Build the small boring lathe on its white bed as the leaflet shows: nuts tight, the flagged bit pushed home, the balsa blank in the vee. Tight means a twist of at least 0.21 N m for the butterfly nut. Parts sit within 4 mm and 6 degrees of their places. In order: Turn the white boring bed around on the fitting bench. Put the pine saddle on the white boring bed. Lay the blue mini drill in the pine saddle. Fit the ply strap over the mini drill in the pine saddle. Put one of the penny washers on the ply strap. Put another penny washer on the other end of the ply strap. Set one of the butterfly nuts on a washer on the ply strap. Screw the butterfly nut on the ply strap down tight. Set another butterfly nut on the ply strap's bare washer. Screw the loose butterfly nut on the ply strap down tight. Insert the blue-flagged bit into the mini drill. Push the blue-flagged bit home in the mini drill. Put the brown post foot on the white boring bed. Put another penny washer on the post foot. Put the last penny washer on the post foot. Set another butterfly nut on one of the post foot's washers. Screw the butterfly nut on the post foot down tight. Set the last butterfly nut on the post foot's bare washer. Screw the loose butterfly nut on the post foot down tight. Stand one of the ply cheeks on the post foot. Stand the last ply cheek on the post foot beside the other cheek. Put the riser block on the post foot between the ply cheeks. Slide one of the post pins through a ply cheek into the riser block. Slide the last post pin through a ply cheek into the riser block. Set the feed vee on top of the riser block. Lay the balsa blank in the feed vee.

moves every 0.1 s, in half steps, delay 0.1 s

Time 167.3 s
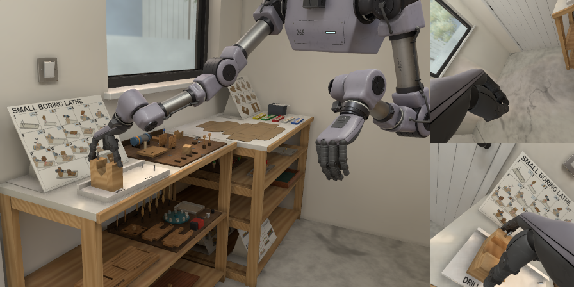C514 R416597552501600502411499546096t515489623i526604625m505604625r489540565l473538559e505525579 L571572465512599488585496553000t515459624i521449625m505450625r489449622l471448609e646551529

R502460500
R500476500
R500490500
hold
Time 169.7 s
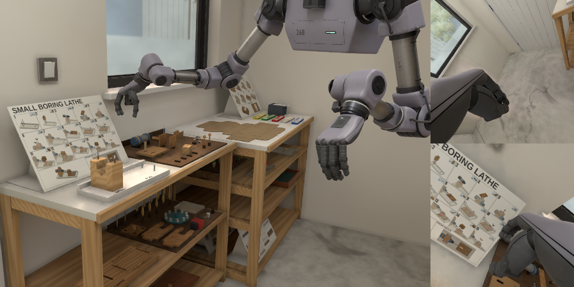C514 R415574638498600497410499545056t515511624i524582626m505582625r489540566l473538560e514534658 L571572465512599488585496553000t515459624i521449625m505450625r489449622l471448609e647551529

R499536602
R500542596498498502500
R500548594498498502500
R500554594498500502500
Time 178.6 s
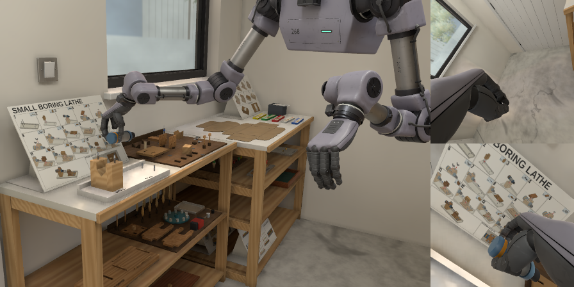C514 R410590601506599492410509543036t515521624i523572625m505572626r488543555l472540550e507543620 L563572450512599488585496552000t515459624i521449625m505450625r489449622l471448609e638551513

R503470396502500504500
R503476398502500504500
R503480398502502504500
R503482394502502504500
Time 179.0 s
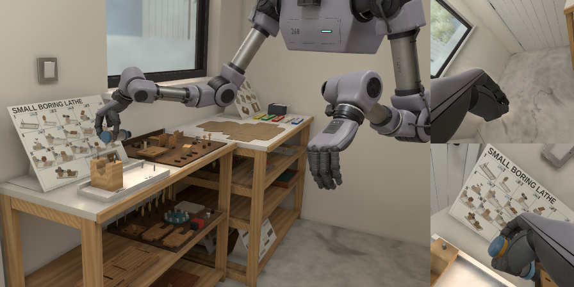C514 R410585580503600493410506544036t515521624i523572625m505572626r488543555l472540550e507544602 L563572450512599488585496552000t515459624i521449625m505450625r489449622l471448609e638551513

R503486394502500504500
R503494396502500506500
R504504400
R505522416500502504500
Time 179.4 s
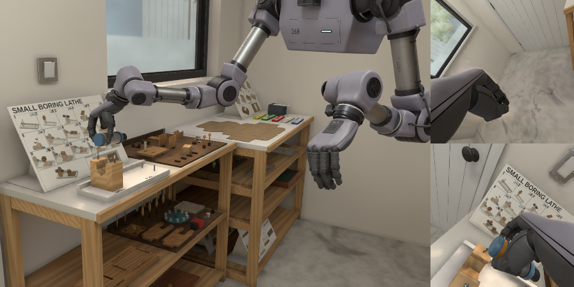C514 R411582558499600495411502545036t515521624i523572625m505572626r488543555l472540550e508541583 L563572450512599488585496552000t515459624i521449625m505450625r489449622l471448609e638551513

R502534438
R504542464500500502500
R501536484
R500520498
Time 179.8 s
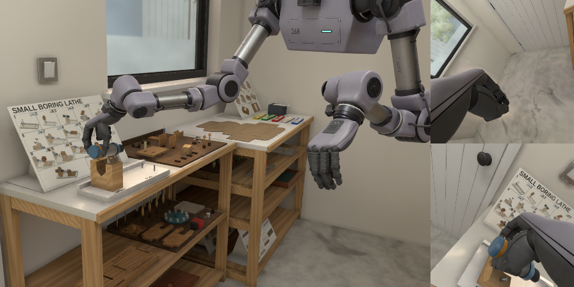C514 R412589544497600494411500545036t515521624i523572625m505572626r488543555l472540550e508537573 L563572450512599488585496552000t515459624i521449625m505450625r489449622l471448609e638551513

hold
R498498502
hold
hold
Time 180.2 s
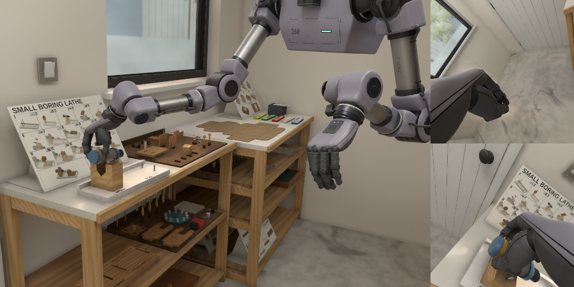C514 R412592543497600494411500545036t515521624i523572625m505572626r488543555l472540550e508537573 L563572450512599488585496552000t515459624i521449625m505450625r489449622l471448609e638551513

hold
R500500500
R500504500502500500500
R498508500
R498508500502498500500
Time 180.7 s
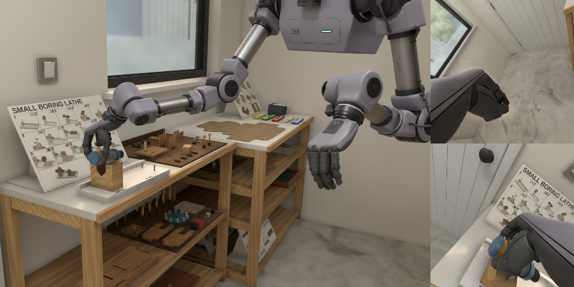C514 R412593544497600495411500545036t515521624i523572625m505572626r488543555l472540550e508537573 L563572450512599488585496552000t515459624i521449625m505450625r489449622l471448609e638551513

R498508500
R498506498
R498502496
R498504496504500498500
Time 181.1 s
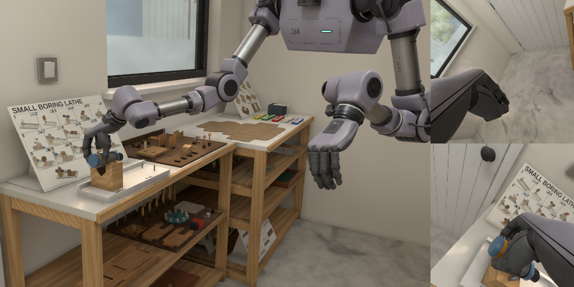C514 R411595543497600495410499544036t515521624i523572625m505572626r488543555l472540550e507537572 L563572450512599488585496552000t515459624i521449625m505450625r489449622l471448609e638551513

R500508498508500495500
R498508498510500495500
R498508496510500495500
R498510496510500495500
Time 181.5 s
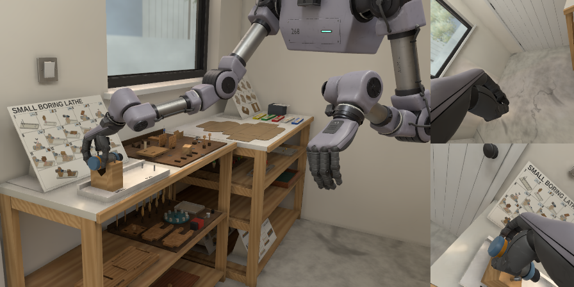C514 R411596543499600499410500544036t515521624i523572625m505572626r488543555l472540550e505535570 L563572450512599488585496552000t515459624i521449625m505450625r489449622l471448609e638551513

R498508498510500495500
hold
hold
R500508500
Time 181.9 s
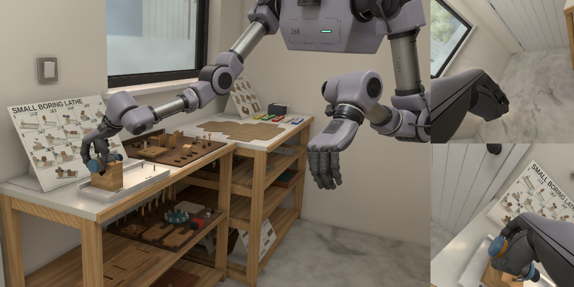C514 R411598543502600505410500544036t515521624i523572625m505572626r488543555l472540550e502531568 L563572450512599488585496552000t515459624i521449625m505450625r489449622l471448609e638551513

R500518498502500498500
R498520500504500498500
R498512500
R500506500
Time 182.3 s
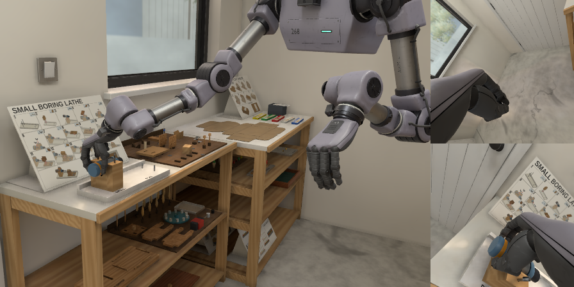C514 R411602543503600506410500544036t515521624i523572625m505572626r488543555l472540550e501529567 L563572450512599488585496552000t515459624i521449625m505450625r489449622l471448609e638551513

hold
hold
R500500500t503530491i499485497m500483493
Rt501510498i500495499m500494498
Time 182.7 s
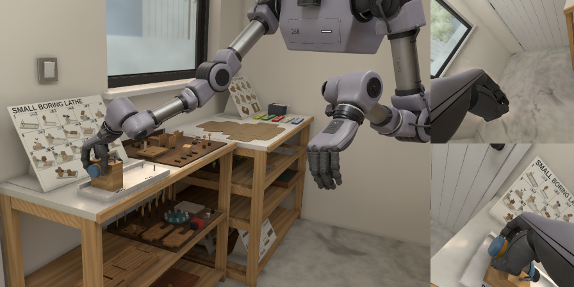C514 R411603543503600506410500544036t515521624i523572625m505572626r488543555l472540550e500528567 L563572450512599488585496552000t515459624i521449625m505450625r489449622l471448609e638551513

Rt500499500i500501500m500501500
hold
Ri500501500m500501500
R500500500t500500499
Rt500498500i500503500m500503500
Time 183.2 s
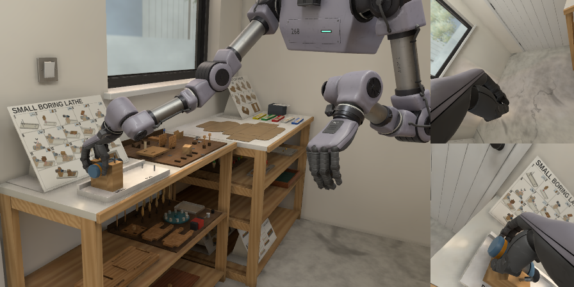C514 R411603543503600506410500544041t515518624i523574625m505574626r488543555l472540550e500528566 L563572450512599488585496552000t515459624i521449625m505450625r489449622l471448609e638551513

Rt500494500i501507500m500506500r500499503l500499503
Rt500493500i501508500m500507499r500497506l500499504
Rt500496500i500504500m500504499r500498507l500499504
Rt500499500r500498506l500499505
Rt500501500i500499500r500499505l500499504
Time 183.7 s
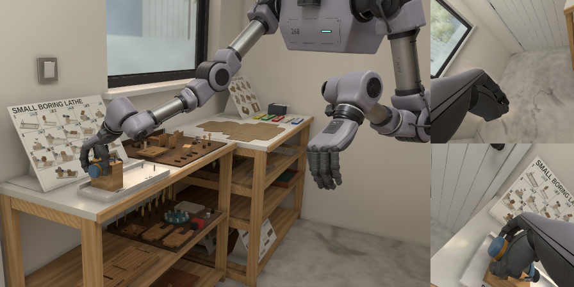C514 R411603543503600506410500544054t515512624i524581625m505580625r489541561l473539554e500528566 L563572450512599488585496552000t515459624i521449625m505450625r489449622l471448609e638551513

R500498500l500499504
R500484500t500501500r500500502
R500468500
R500460500
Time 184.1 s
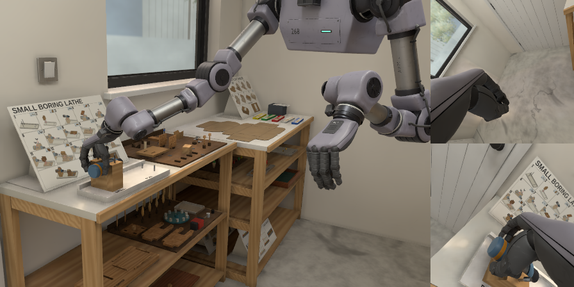C514 R411601543503600506410500544053t515513624i524580625m505580625r489540566l473538559e500529567 L563572450512599488585496552000t515459624i521449625m505450625r489449622l471448609e638551513

R500460500
R500474500
hold
hold
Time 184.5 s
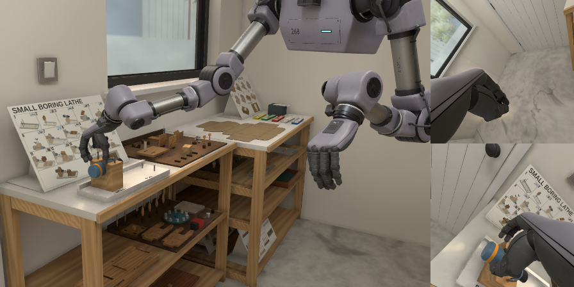C514 R411594543503600506410500544053t515513624i524580625m505580625r489540566l473538559e503531568 L563572450512599488585496552000t515459624i521449625m505450625r489449622l471448609e638551513

hold
hold
R500480500
R500462500
R500452498
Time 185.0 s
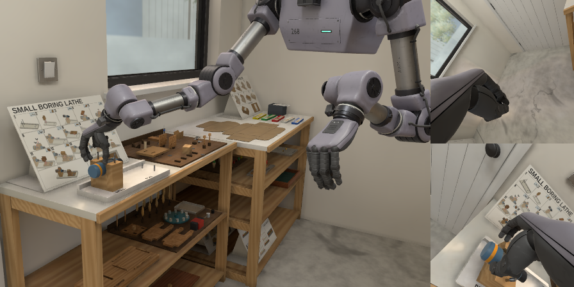C514 R411593543503600506410500544053t515513624i524580625m505580625r489540566l473538559e503531568 L563572450512599488585496552000t515459624i521449625m505450625r489449622l471448609e638551513

R500456500
R500472500
hold
hold
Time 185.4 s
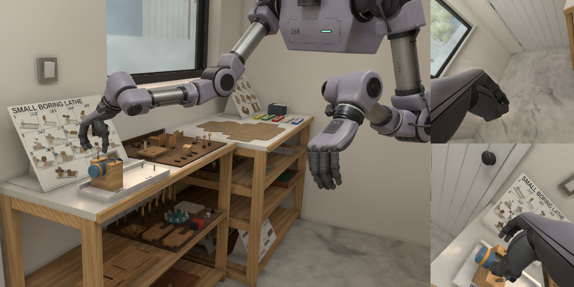C514 R411584543503600506410500544053t515513624i524580625m505580625r489540566l473538559e504532568 L563572450512599488585496552000t515459624i521449625m505450625r489449622l471448609e638551513

hold
B499499500
B495492500
B489480500
B481466500
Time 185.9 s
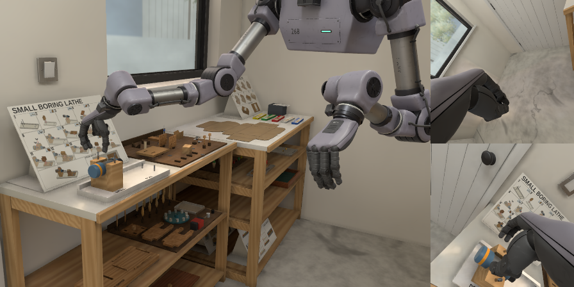C514 R411584543503600506410500544053t515513624i524580625m505580625r489540566l473538559e504532569 L563572450512599488585496552000t515459624i521449625m505450625r489449622l471448609e638551514

B475456501
B472451501
B474453500
R500498498 B477459500
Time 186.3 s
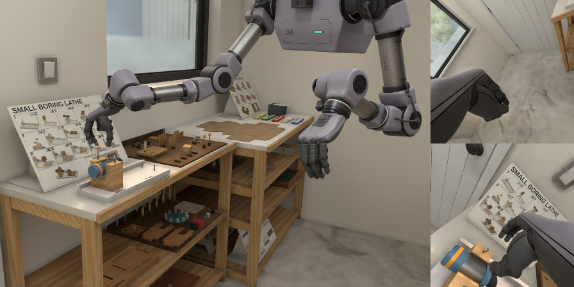C514 R409584563503600506410500544053t515513624i524580625m505580625r489540566l473538559e502532588 L561573470512599488585496552000t515459624i521449625m505450625r489449622l471448609e637551533

B483469500
B491484501
hold
hold
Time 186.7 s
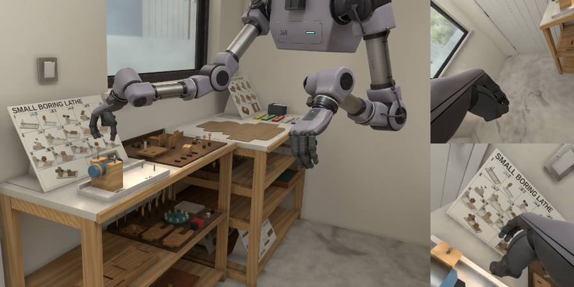C514 R408584579503600506410500544053t515513624i524580625m505580625r489540566l473538559e501532604 L560573486512599488585496552000t515459624i521449625m505450625r489449622l471448609e635551549

hold
hold
hold
R506504524500508502500
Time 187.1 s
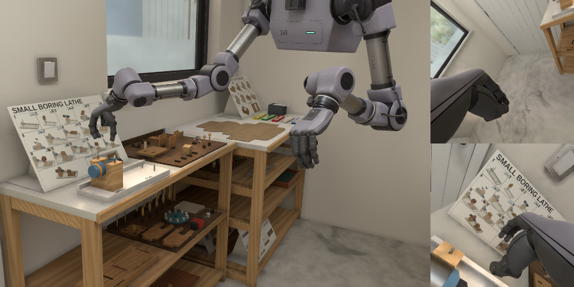C514 R408584578503600506410500544053t515513624i524580625m505580625r489540566l473538559e501532603 L560572485512599488585496552000t515459624i521449625m505450625r489449622l471448609e635551549

R511510551498516504500
R517518581498524504500
R520520599498530506500
R523522609498532506500
